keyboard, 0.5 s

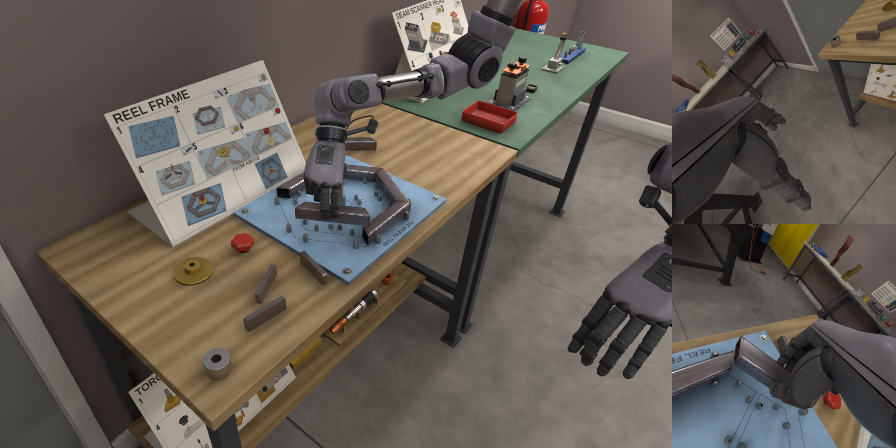R -2 606 826, 0 100 0, -17 0 -99, 24, tips 16 27 124, 22 66 125, 5 66 125, -12 43 56, -28 40 51. L 369 511 421, 0 100 0, 85 0 52, 96, tips 15 12 123, 26 -105 124, 5 -106 125, -16 -106 122, -40 -102 103. Base. Camera 1546, 0 62 79, 100 -1 0

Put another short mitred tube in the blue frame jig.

R> a1 f9 s4 e1 x15
